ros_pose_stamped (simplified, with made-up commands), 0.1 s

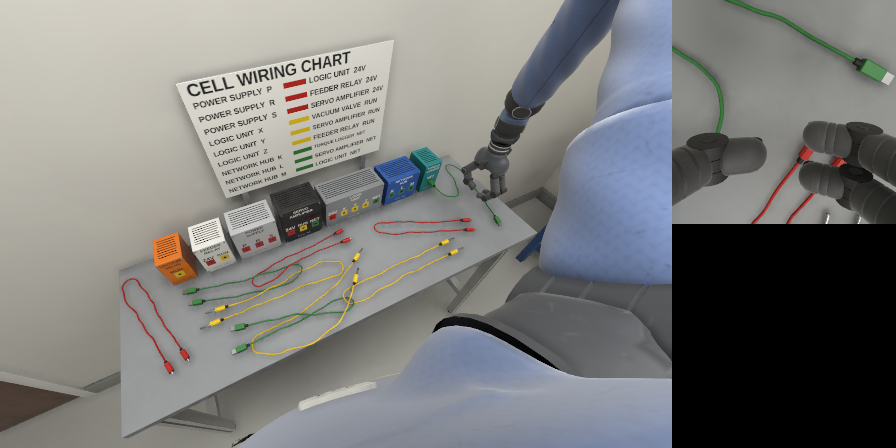R 551 -802 100, -3 0 -100, -100 -9 3, 22, tips 0 -23 159, 15 22 160, -15 21 160. Base. Head -26 52. Camera 124 -43 827, 56 -27 -79, -44 -90 0
pose: {position: {x: 0.5507, y: -0.8016, z: 0.1004}, orientation: {x: 0.738, y: -0.675, z: -0.011, w: 0.011}}
gripper: {position: 0.0221}
thumb: {thumb_x: 0.0000, thumb_y: -0.0232, thumb_z: 0.1589}
index: {index_x: 0.0152, index_y: 0.0216, index_z: 0.1603}
middle: {middle_x: -0.0152, middle_y: 0.0214, middle_z: 0.1601}
base: {forward: 0.0000, left: 0.0000, turn_left: 0.000}
head: {pan: -0.451, tilt: 0.899}

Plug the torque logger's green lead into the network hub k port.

pose: {position: {x: 0.5261, y: -0.8162, z: 0.1005}, orientation: {x: 0.855, y: -0.518, z: -0.006, w: 0.007}}
gripper: {position: 0.0220}
thumb: {thumb_x: 0.0000, thumb_y: -0.0233, thumb_z: 0.1589}
index: {index_x: 0.0152, index_y: 0.0221, index_z: 0.1602}
middle: {middle_x: -0.0152, middle_y: 0.0217, middle_z: 0.1600}
head: {pan: -0.452, tilt: 0.899}
